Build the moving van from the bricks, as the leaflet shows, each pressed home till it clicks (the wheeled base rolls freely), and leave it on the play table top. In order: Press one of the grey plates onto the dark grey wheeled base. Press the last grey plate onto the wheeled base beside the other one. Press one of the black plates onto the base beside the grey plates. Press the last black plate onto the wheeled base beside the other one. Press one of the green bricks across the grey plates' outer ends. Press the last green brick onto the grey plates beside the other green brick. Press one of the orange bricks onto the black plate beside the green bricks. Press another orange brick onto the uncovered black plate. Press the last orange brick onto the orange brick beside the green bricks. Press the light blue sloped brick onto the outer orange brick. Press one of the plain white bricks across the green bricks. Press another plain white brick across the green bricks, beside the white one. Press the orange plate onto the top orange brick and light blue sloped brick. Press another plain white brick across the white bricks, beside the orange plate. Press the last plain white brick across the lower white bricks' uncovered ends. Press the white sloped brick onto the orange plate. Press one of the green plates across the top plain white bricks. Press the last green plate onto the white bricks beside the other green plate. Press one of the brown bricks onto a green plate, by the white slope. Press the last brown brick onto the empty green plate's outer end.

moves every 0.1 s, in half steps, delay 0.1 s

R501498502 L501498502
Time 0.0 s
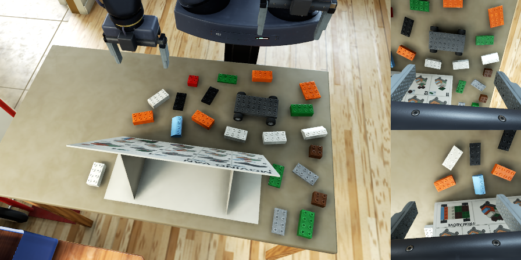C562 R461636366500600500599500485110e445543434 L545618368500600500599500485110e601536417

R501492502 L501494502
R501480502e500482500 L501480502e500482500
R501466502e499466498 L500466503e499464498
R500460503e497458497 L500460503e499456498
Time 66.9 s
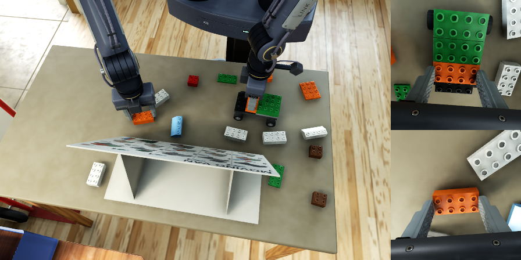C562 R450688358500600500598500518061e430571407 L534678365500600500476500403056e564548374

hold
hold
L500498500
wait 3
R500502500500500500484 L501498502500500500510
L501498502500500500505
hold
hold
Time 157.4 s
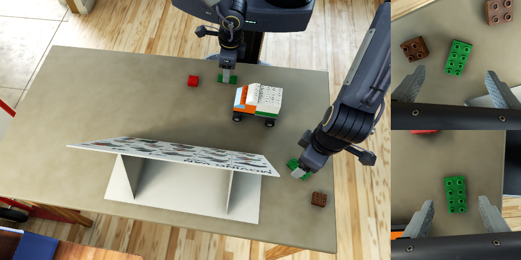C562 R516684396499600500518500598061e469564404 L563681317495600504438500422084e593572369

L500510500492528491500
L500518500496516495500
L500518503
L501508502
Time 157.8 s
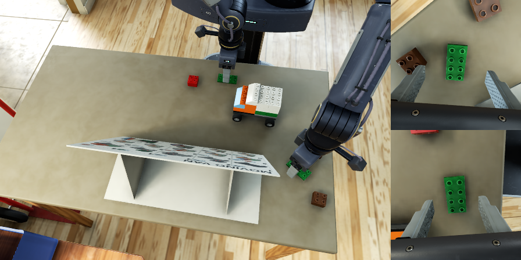C562 R516684396499600500518500598061e469564404 L563684317500600501425500434084e590572368

hold
hold
L498498501497500500460
L498498501497500500460
L498498501500500500460
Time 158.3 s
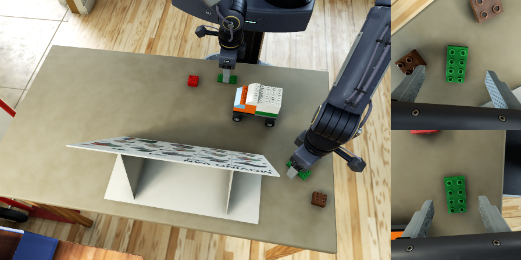C562 R516684396499600500518500598061e469564404 L563685317500600500425500434084e590573368

L500498503500500500460
L500498503500500500463
hold
hold
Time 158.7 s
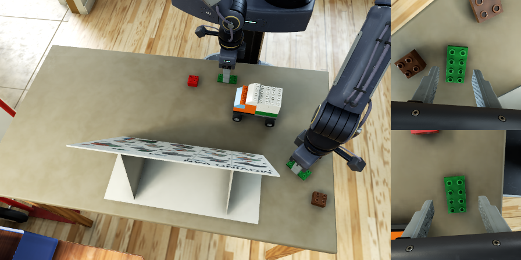C562 R516684396499600500518500598061e469564404 L563685317500600500425500434040e590572368

hold
L498504501
L498516501500498500500
L498524501
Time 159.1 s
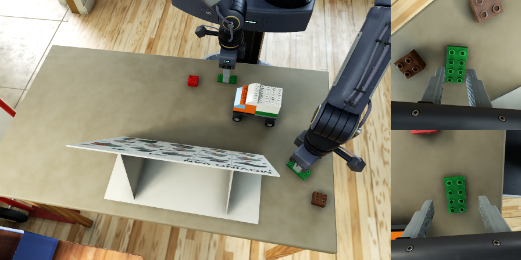C562 R516684396499600500518500598061e469564404 L563685317500600500425500434030e590573368

L500526503
L500522503
L500518503
L498510501
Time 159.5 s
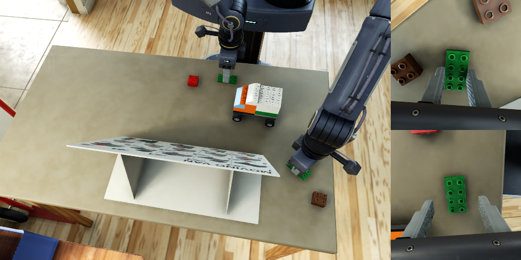C562 R516684396499600500518500598061e469564404 L563691317500600500426500433030e589576366

hold
L498500501
hold
hold
L498500501500500500484
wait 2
L500500503
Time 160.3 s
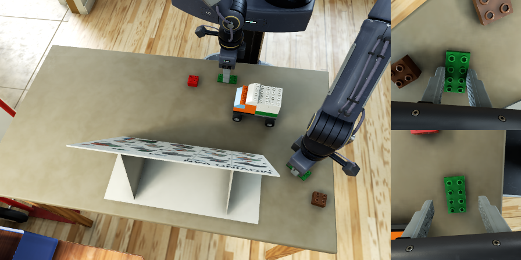C562 R516685396499600500518500598061e469564404 L563692316500600500426500433030e589577366

hold
hold
L500492503
L500476503
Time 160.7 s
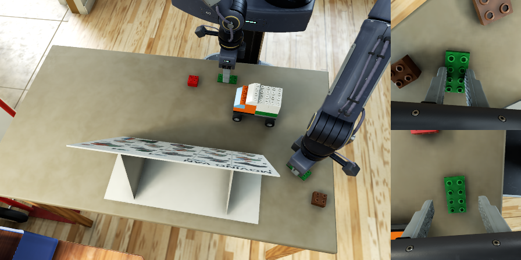C562 R516685396499600500518500598061e469565404 L563692316500600500426500433024e589577366

L497452508500496500500
L490428519500488500500
L482418543500478500500e488426537
L470416572500466500500
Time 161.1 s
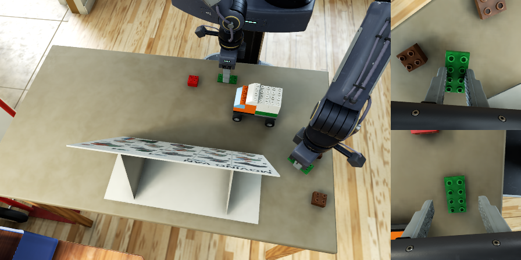C562 R516684396499600500518500598061e469564404 L562681319500600500430500429024e590571369

L458424595500458500500
L453432605500454500500
L451440612500452500500
L451446614502452499500
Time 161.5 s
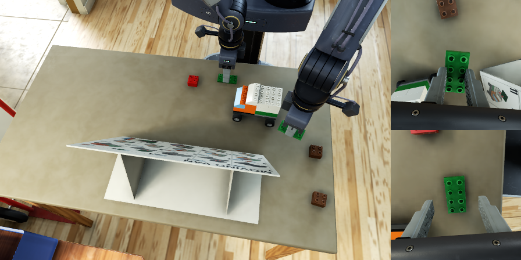C562 R516684396499600500518500598061e469565404 L554666337500600499453499411024e585553381

L456464605503460500500
L465492581503472500500
L475516556501482502500
L488526526500492500500
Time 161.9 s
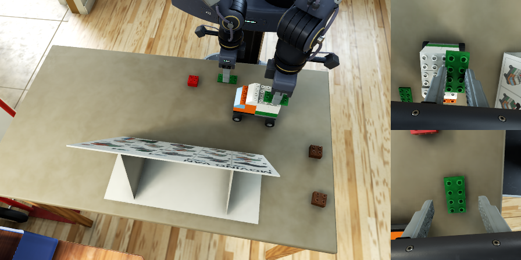C562 R516684396499600500518500598061e469565404 L545661356500600500477500403024e580542392

L497524508
hold
hold
hold
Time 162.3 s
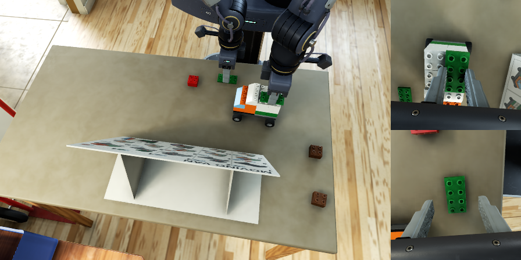C562 R516685396499600500518500598061e469565404 L545665358500600500479500402024e577543390

hold
R498500501499500498468 L495502504
L493504504
R500498503500500500500 L493504504
R501498502 L494504502
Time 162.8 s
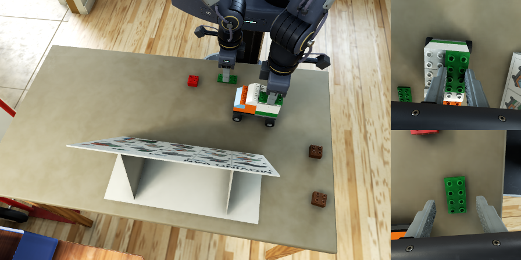C562 R516685396500600499518501598049e468564404 L544666358500600500479500402024e577543390

L497504500
L497504497
L500506500
R500502503 L500512503
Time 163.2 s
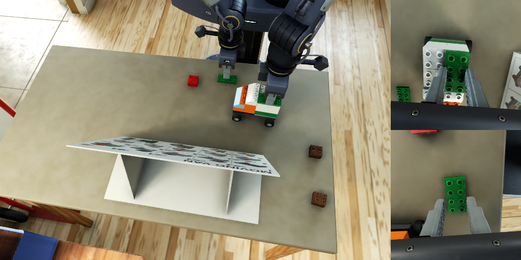C562 R516684396500600500518500598029e469564404 L543667358500600500479500402024e576544389

R500510500 L501518502
R500522500 L501520502
R500526500 L503508500
R501526502 L501496502
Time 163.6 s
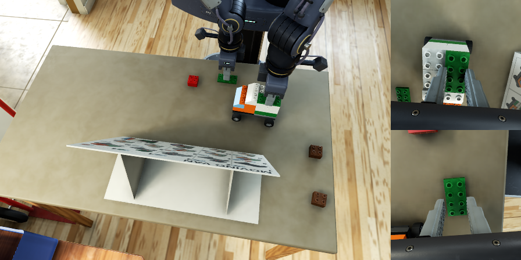C562 R516688396500600500518500598029e469566403 L543668358500600500479500402024e575544388

R501520502 L501494502
R500516503
hold
hold
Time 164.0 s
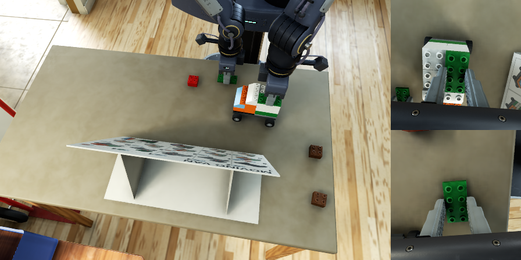C562 R516692396500600500518500598029e472569401 L543667358500600500479500402024e576544389

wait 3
R500502503
hold
hold
R498500501
R498496501
hold
hold
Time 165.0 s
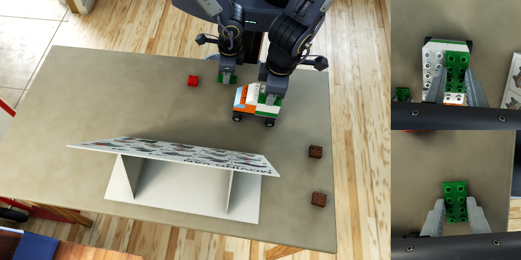C562 R516692396500600500518500598029e472569401 L543667358500600500479500402024e576544389

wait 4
R500498503500500500484 L500498503500500500510
L500498503500500500505
hold
hold
hold
